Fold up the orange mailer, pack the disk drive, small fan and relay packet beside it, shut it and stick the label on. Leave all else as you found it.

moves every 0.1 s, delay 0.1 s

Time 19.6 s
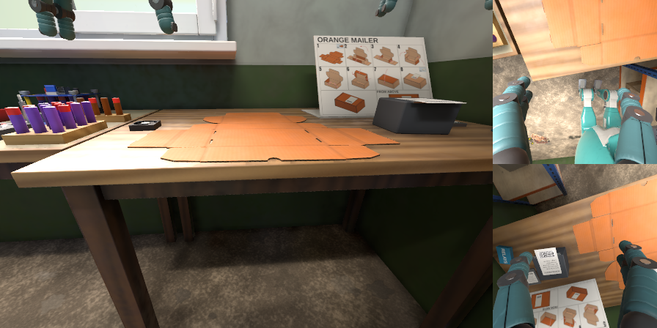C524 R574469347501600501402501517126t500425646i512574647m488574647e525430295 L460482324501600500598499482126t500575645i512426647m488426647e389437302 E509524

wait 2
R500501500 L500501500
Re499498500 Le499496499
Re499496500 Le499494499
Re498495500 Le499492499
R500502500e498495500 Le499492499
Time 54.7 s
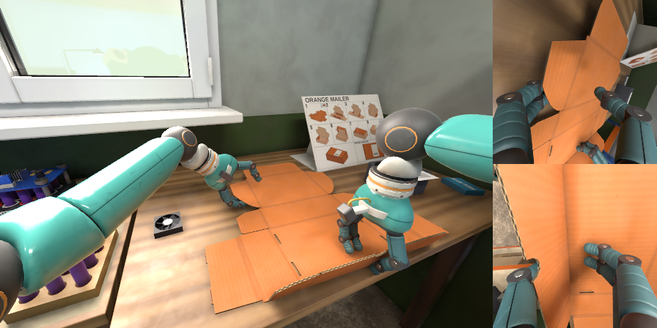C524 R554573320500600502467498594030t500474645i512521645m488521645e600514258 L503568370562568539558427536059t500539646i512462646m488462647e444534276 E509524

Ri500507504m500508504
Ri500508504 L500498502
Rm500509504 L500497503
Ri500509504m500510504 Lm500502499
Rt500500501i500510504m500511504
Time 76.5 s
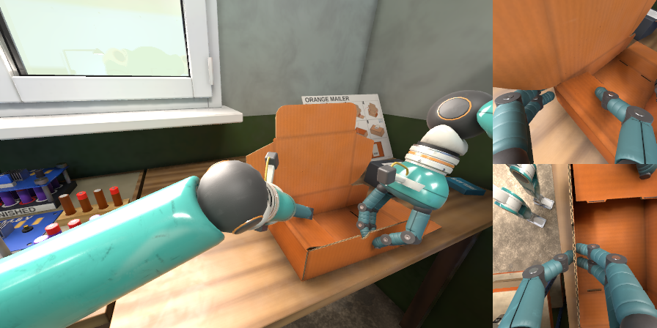C523 R559564322465593491470498595000t500493644i512507645m488507644e605510256 L519560338535560572591495460062t500540645i512460646m488461646e430540266 E509524

L500504497496484504500t500485498i500512499m500510499e528502496
L499503499498491503500t500482497i500515498m500512498e515501497
Lt500489498i500509499m500507499
Li500508499m500504500
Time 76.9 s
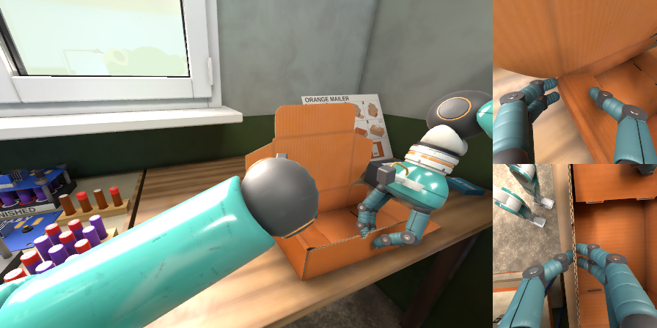C523 R558565322465593491470498595000t500493644i512507645m488507644e605510256 L519561337520564574597497477042t500528644i512467646m488471645e441542264 E509524

Lt500498501
L499503501499497501500i500506500m500500501
L501504501498490501500t500502501i500503500m500497501
L503506501497485501500t500504501i500501501m500496501
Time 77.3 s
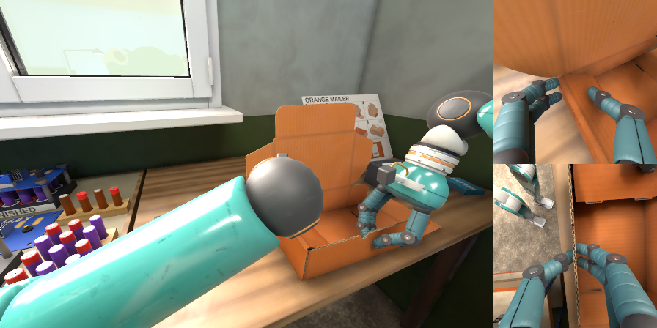C523 R559565322465593491470498595000t500493644i512507645m488507644e605510257 L519561337516564575598497481039t500527645i512469646m488473646e442542264 E509524

L503507500496483501500t500506500i500499500m500496500
L503506500496482502500t500503500i500502500m500499500e530494500
L502506500496482502500t500502500e531493499
L502506501497484501500t500498500m500502500e530493495
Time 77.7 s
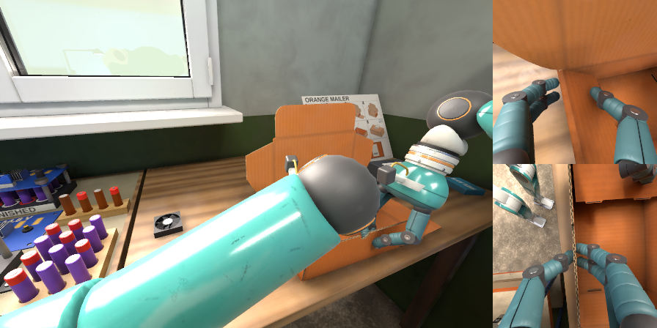C523 R559565322465593491470498595000t500493644i512507645m488507644e605510257 L520562336497568573600499506046t500532645i512469647m488469646e455540262 E509524

L501508501497486501500t500494499i500504499m500504499e525493496
L500509503498488501500e518493500
L499511505499491501500t500495499i500504499m500504499
L498511506498493500500t500496500m500503500
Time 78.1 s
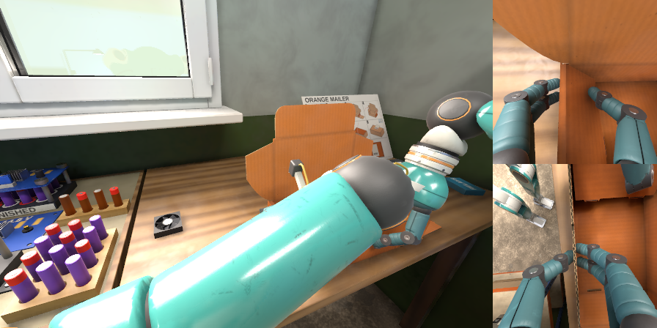C523 R558565322465593491470498595000t500493644i512507645m488507644e605510257 L521566336482571568597500526039t500528644i512472646m488473646e465537261 E509524

L495510506496495501500t500496500i500503500
L493509506492497501500t500495500i500504500m500503500
L491508505489499501500i500504500m500503500
L492506504490500501500t500495500i500504500m500504500
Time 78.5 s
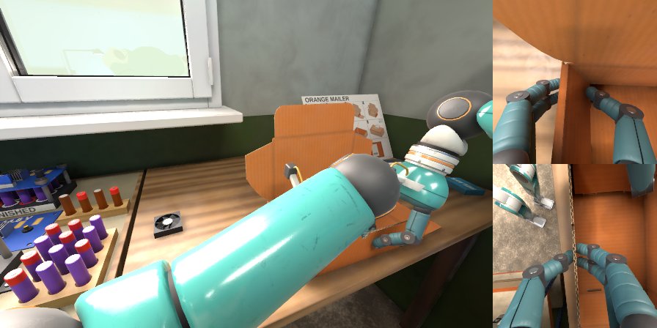C523 R558565322465593491470498595000t500493644i512507645m488507644e605510256 L518569338477576561595503532032t500525644i512475646m488475646e469535263 E509524

L495504502494500501500t500495499i500504500m500504500
Lt500494499i500504500m500505500
Lt500493498i500505499m500505499
Lt500492498i500505499m500505499
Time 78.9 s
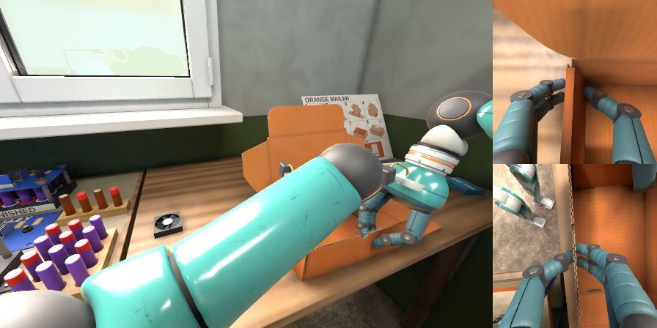C523 R558565322465593491470498595000t500493644i512507645m488507644e605510256 L517571338476580555595507531024t500521644i512480646m488480646e469534264 E509524

Lt500491498i500506499m500505499
Lt500491498i500505499m500505499
L500500501t500491497i500505499m500505499
Lt500490497i500506499m500505499
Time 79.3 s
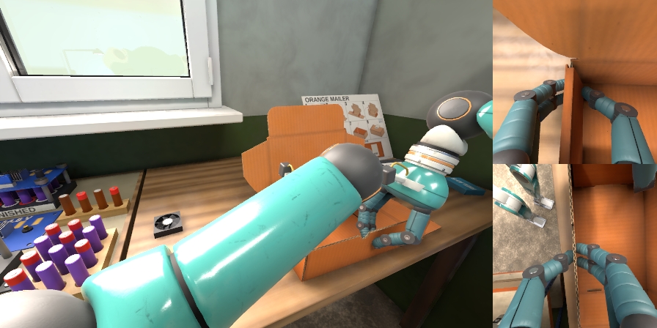C524 R558565322465593491470498595000t500493644i512507645m488507644e605510256 L517570338476580555595507531015t500517644i512485645m488485644e469534264 E509524

Lt500489496i500507498m500506499
Lt500488496i500508498m500507499
Lt500488496i500509497m500508498
Lt500488495i500510496m500509497
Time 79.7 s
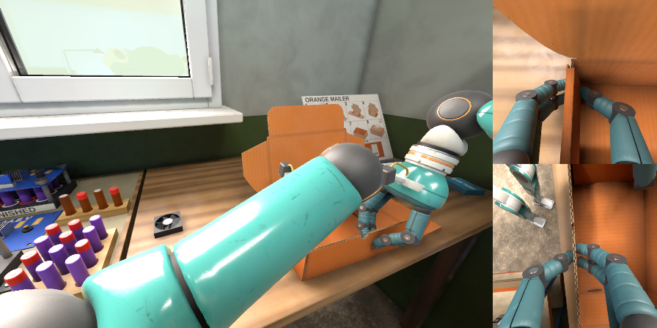C523 R558565322465593491470498595000t500493644i512507645m488507644e605510256 L517570338476580555595507531010t500514643i512486645m488487645e469534264 E509524

Lt500489496i500511497m500509497
Lt500489495i500511496m500510496
Lt500489495i500512496m500511496
L501500501501500498500t500487495i500513495m500512496
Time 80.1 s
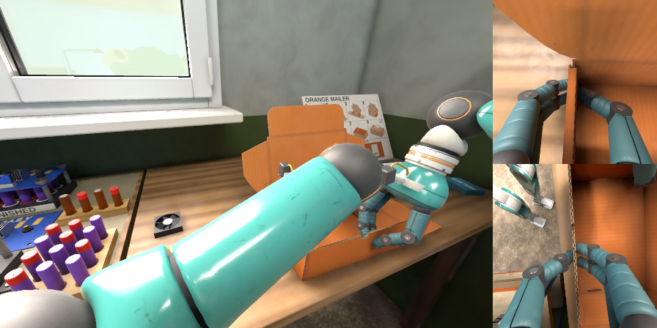C523 R559565322465593491470498595000t500493644i512507645m488507644e605510256 L516570338476580555595507531005t500510643i512488645m488489645e469534264 E509524

L501500501503500493500t500487494i500514495m500512495
L501500500504500488500t500485493i500514494m500513494
L500500500505500486500t500484492i500515494m500515494
L501500500506501492500t500483491m500516493
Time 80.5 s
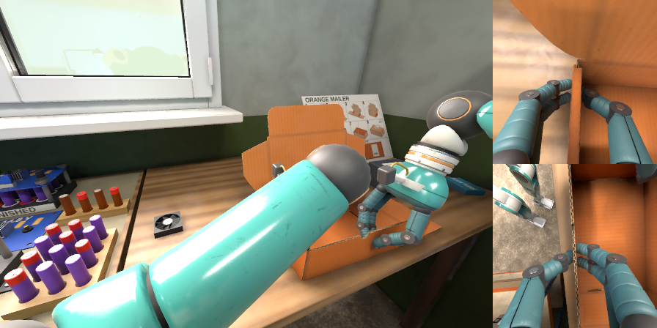C524 R559565322465593491470498595000t500493644i512507645m488507644e605510256 L516570338485580558595494532004t500510644i512490645m488489645e466537262 E509524

L503501500507500504500
L504501500508500512500e506496505
L504502500509500516500
L503502501508500513500
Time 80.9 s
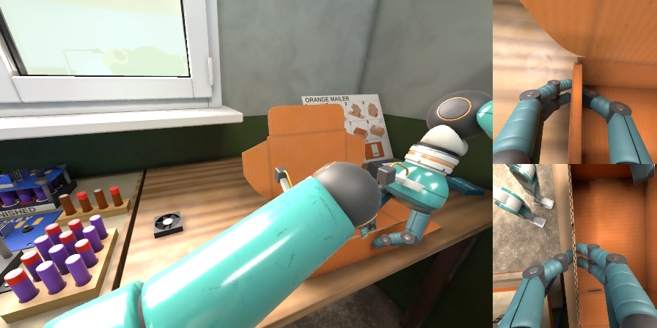C523 R558565322465593491470498595000t500493644i512507645m488507644e605510256 L516570338480572567595498531004t500510644i512490646m488490644e465538260 E509524

L503501501505500507500i500516492m500515494
L502500501
hold
hold
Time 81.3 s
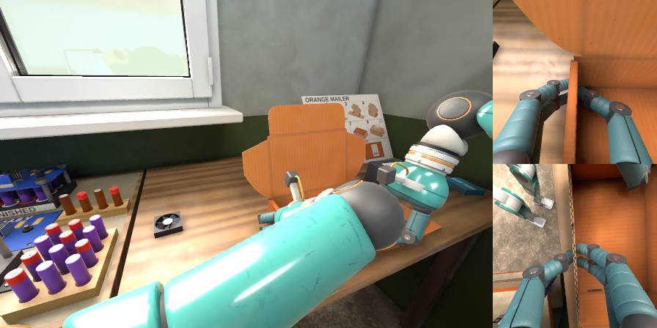C523 R559564322465593491470498595000t500493644i512507645m488507644e605510256 L516570338473566570595505532004t500510643i512489646m488490644e467537261 E509524

R499507498 L502501501500500500500
R497503498499500499500 L500501502500501500500
R487502496499505499500 L493501505500505500500
R476503493499509500500 L485501508500510500500
R470503491499512501500 L481501509501513500500t500485493i500515492m500512495
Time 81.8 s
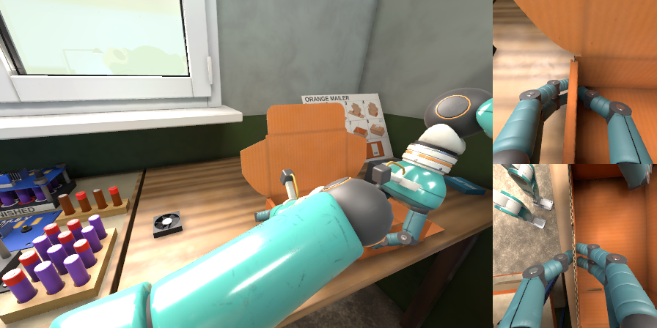C524 R555564320466594492475499597000t500493644i512507646m488508645e605511256 L514570340476566571596505527004t500510643i512489646m488490644e464538261 E509524

R468504491500513500500 L480502508501513500500t500484492i500516492m500514495
R466504492500513500500 L480502509500513501500t500486493i500515492m500513495e464506502
R465504491499513500500 L480501510500513500500t500484492i500516492e463504504
R464504492499513501500 L479502509500513500500t500483491i500517491m500514494
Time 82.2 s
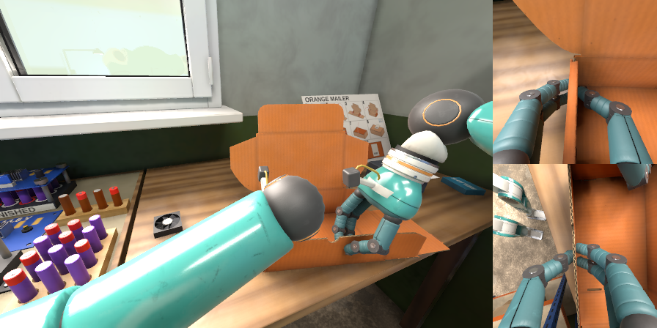C524 R542564317465594499494499600000t500493644i512507646m488508645e603515254 L506570344491566575600505508004t500510644i512489646m488490645e450542261 E509524

R463504493499513501500 L479502509500513500500
R463504493499513500500 L480501509500513500500
R462505494500513500500 L480501510501513500500
R461505495500512500500 L480502510501513500500e463494504
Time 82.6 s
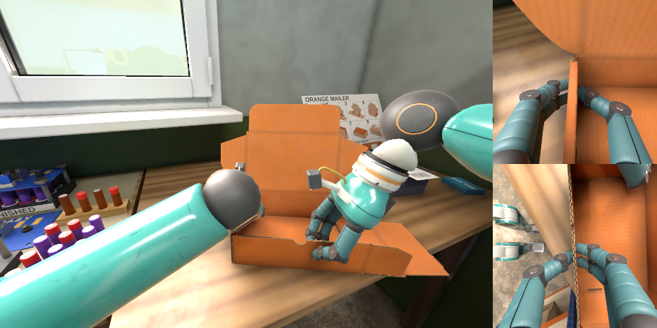C524 R528564315465593506513499599000t500493644i512507645m488508645e597520254 L497570349505566575599505489004t500510644i512489646m488490645e434542262 E509524

R461505496499512500500 L479502510500513500500
R460505497499513500500 L480502510500513500500
R463505498499512500500 L482501509500512500500
R477505499499507500500 L489501505500507499500
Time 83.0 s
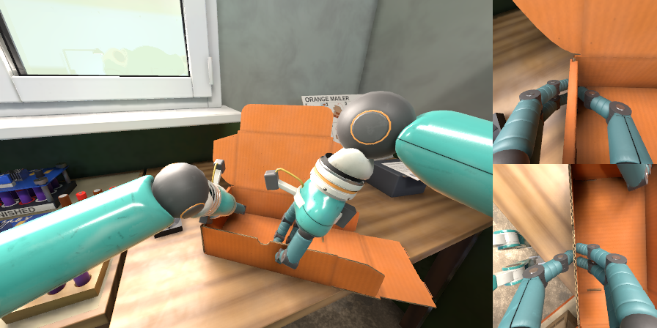C524 R512564313466593512532499595000t500493644i512507646m488508645e588525256 L488570353519566573595506470004t500510644i512489646m488490645e419539265 E509524

R491505500
hold
hold
L501502499507501501500
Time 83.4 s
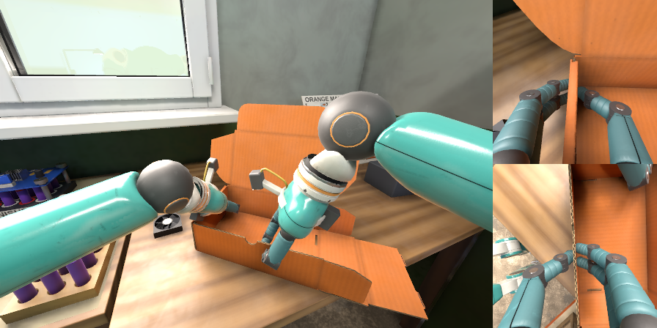C524 R508564313467593513535499594000t500493644i512507646m488508645e583526257 L486570354523566572594505466004t500510644i512489646m488490645e415537265 E509524

Rt500517491i500487494m500488495 L501502499512502501500t500487494i500514493m500511496
R500505500t500506498i500495499m500496499 L500503498509502501500t500496498i500505498m500504499
R501505501t500499500i500501500m500501500 Lt500501500i500499500m500499500
R502505501t500498500i500502500m500502500 Lt500502500i500499500m500498500
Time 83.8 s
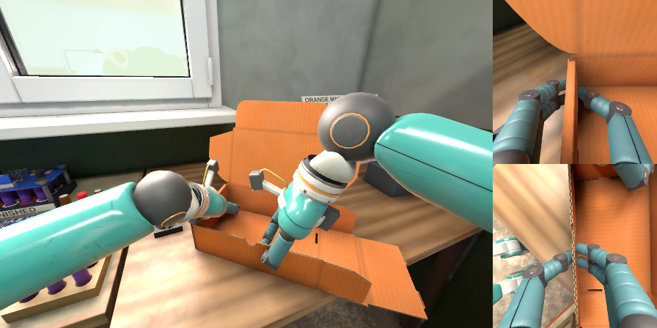C523 R508564313466593513535499594000t500492645i512507646m488508645e584526257 L486569354523559577593510464005t500511644i512487646m488489645e414538263 E509524

Rt500497500i500503500m500503500 L500508500t500503500i500498500m500497500
Rt500497499i500504500m500504500 L500511499t500503500i500498499m500497500
R501498501t500486500i500513501m500513501 L499515498
R501486501t500479499i500520500m500522501 L498515498
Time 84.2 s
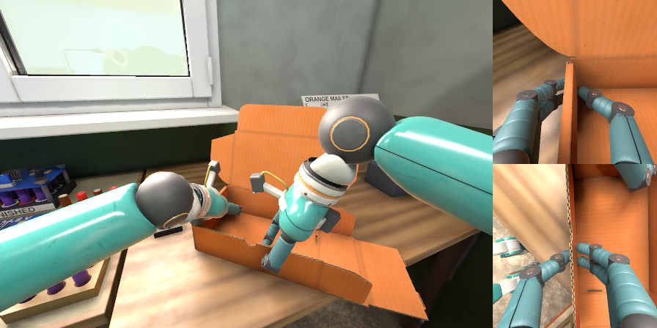C524 R509565313467593513535500594006t500488645i512511646m488512645e584526257 L487570354523559577593510464012t500514644i512484646m488485645e414538263 E509524

R504473501t500474500i500522500m500524501 Lt500501500
R514469499t500482500i500518500 Lt500501500i500500499
R526473497500500499500 Li500499500
R533477496t500497500 Li500499500
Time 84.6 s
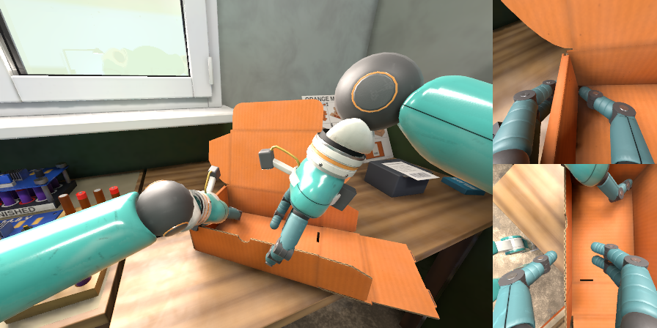C524 R513554313467593513535499594055t500463645i512534646m488535646e586523259 L487572354523559578593511464014t500515644i512483646m488485645e415539262 E509524

R532480496499500499500 Li500500501
R520489498
R507496500 Li500501500
Lt500501500
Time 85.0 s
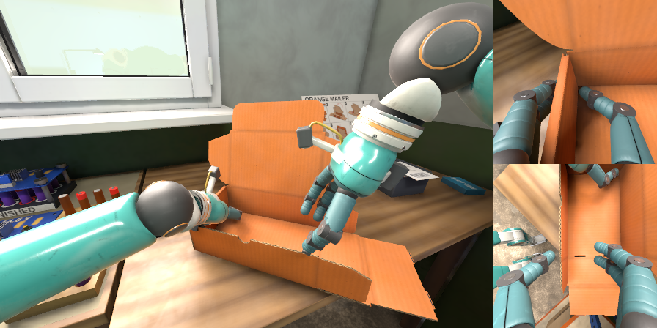C524 R524547311468594513535499594059t500461645i512537646m488537646e595520257 L487572354523558578593511464015t500515644i512482646m488485645e415539261 E509524

hold
L498506501
L498510501e499501496
L498514501e500502495
L498514501e501503494
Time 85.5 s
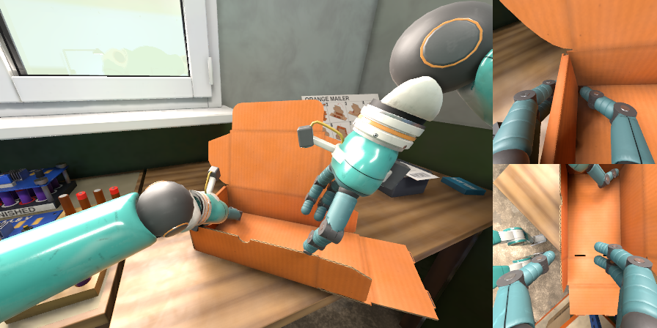C524 R524547311468594513535500594059t500461645i512537646m488537646e595520257 L487572354523559578593511464015t500516644i512483646m488485645e415539262 E509524

L498513500e501505493
Li500499500m500499500e501505492
hold
Lt500501501m500499501
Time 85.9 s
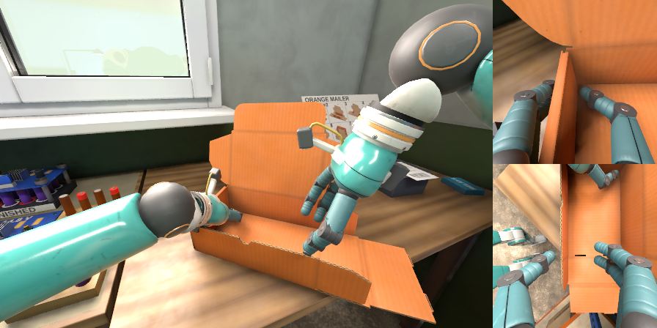C523 R524548311468594512535500594059t500461645i512537646m488537646e595520257 L487573354523559577593511464016t500516644i512482646m488484645e415539262 E509524

hold
L497510501t500504501i500497500m500495501
L497503501501500497500t500505501m500494502
L497494501500501496500t500506501m500492502
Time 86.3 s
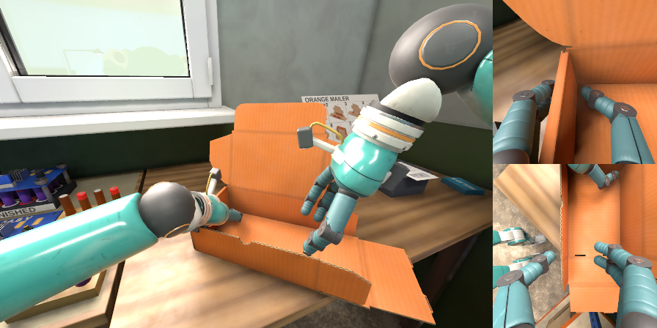C523 R524548311468594512535500594059t500461645i512537646m488537646e595520257 L487573354523560577592511464019t500518645i512481646m488483645e415539262 E509524

L498485501500501496500t500506501m500492502
L500480500499502496500t500502500m500497500e490492506
L500487499m500500499
L500496500m500502499
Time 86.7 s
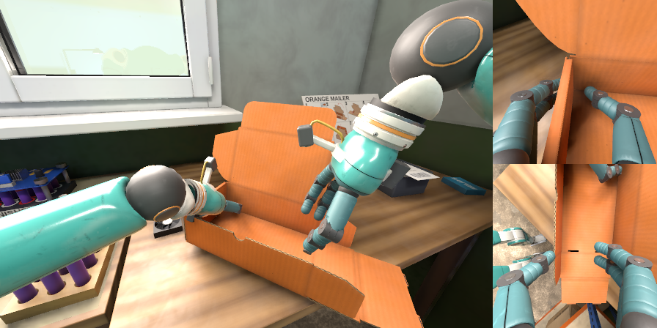C524 R524547311468594513535499594059t500461645i512537646m488537646e595520257 L487567354528560575592506461028t500523645i512479646m488477647e412537264 E509524

hold
Lm500501500
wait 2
L500502499
L499502498
hold
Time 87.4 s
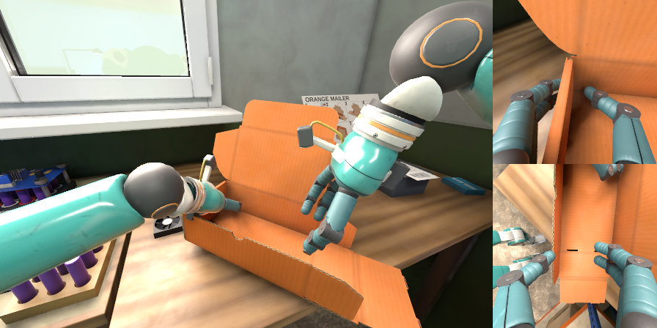C524 R524547311468594513535500594059t500461645i512537646m488537646e595520256 L487567353528560575592506461027t500523645i512479646m488478646e411537264 E509524

hold
L500501500
hold
R492502500500501500500t500505500i500495500m500495500 L500502500
R477504500500504500500 L499505500
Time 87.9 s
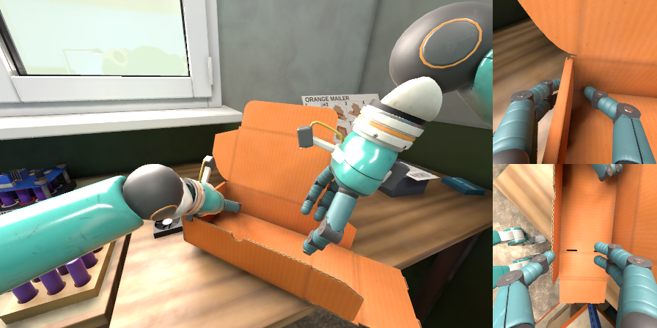C524 R524547311468594513536500593058t500461645i512537646m488537646e595520256 L487567353528560575592506461027t500523645i512479646m488478646e411537264 E509524

R463507500500507501500i500495500 L498508500
R458511501501508501500t500505500i500495500m500495500 L498508500
R462517502501506501500t500500501i500499500m500500501 L499506500t500508500i500491500m500492500
R472525504t500506499i500496499m500496499 Lt500516500i500483500m500483500
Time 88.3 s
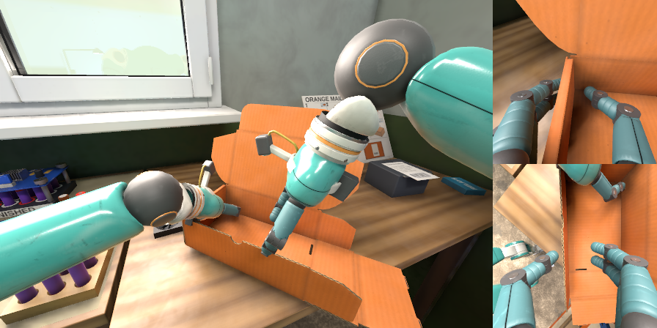C524 R508551312468593516544499590047t500467645i512531646m488531646e585523260 L486570353528560575592506461027t500523645i512479646m488478646e411537263 E509524

R481531505t500502500i500498500m500498500 L500502500t500516500i500483500
R486533506t500505499i500496499m500496499 Li500489500m500489500
R490531505t500500501i500500501m500499501e492506497
R494525503t500504500i500498500m500498500
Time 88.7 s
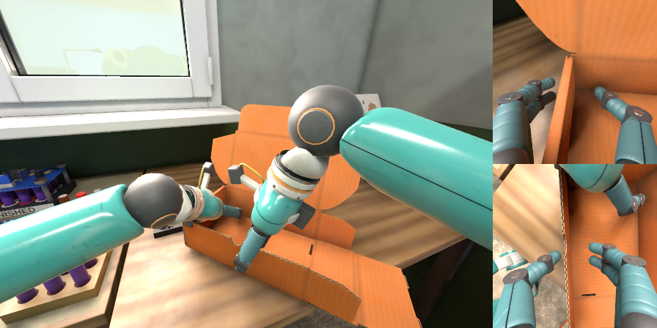C524 R500564314468593516545500589041t500471645i512528646m488529646e577527259 L486570353528560575592505461060t500539645i512462646m488462646e411537262 E509524

R497520501t500499501i500501501m500500501
R499517500t500499500
R501513500m500501500 L499498500
R501511498 L498494500
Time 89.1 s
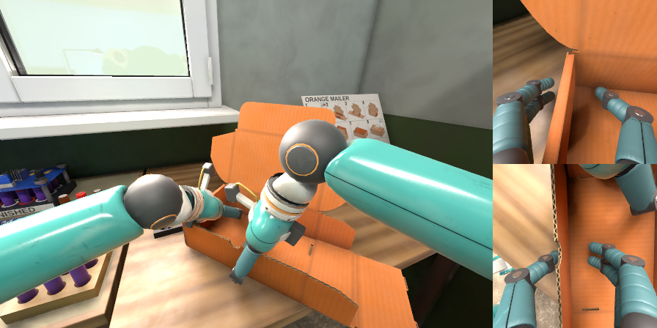C524 R498571315468593518545499589040t500471646i512529647m488527645e575529258 L486571353528560575592505461061t500540645i512461646m488461647e411537262 E509524

L497491500
Rm500504503 L496493500
L497492500
Rm500504503 L497490500
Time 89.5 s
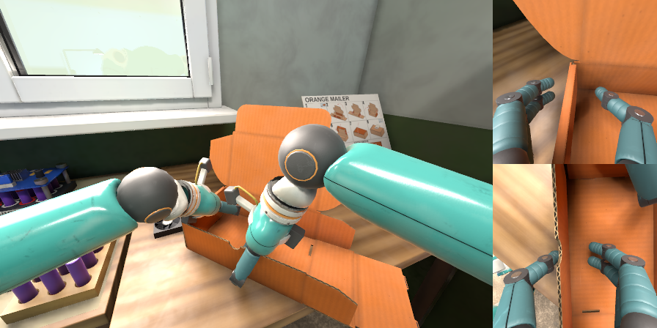C524 R498572315468593518545498589041t500470645i512529647m488527645e575529258 L485567353528560575592505461061t500540645i512461646m488461647e410537263 E509524

R501507499m500505503 L497490500e494495504
L497488500
Rm500505504 L498490499
Rm500506504 L499495499
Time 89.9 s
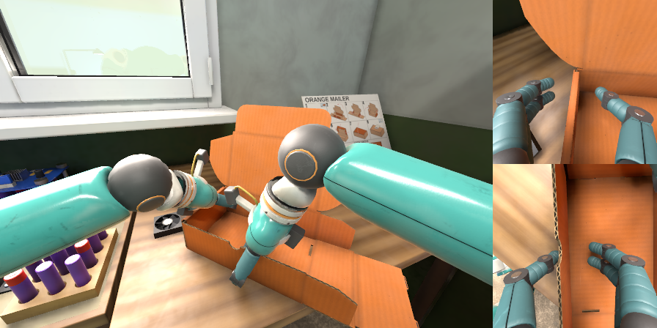C524 R499572315469593518545498589041t500470645i512529647m488527645e575529258 L483563353528560575592506461061t500540645i512461646m488461647e407535264 E509524

Rm500507504
hold
Rm500508504
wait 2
Rm500509503
hold
Rm500510503 L500499502
L500499503
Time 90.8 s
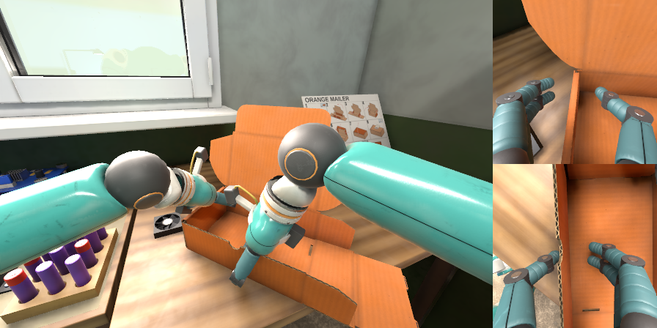C524 R499571315469593519545497589041t500470645i512529647m488527646e575529258 L483562353528560575592506461061t500540645i512461646m488461647e407535264 E509524

Rm500511503
hold
hold
Rm500512503 L500502501500501500500t500498500i500501500m500501500
L500504501501502501500t500493500i500505500m500505500
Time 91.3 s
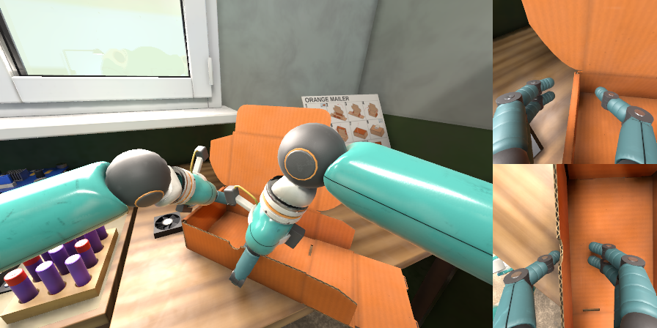C523 R498571315469593518545498589041t500470645i512529647m488527646e575529258 L483562353528560575592505461061t500540645i512461646m488461647e407535265 E509524

L500506501t500498500i500501500m500501500
Rm500512503 L500506501501502501500t500492499i500507499m500507499
Rm500513503 L500505501t500497500i500503500m500503500
L499504502501502500500t500496500i500503500m500503500
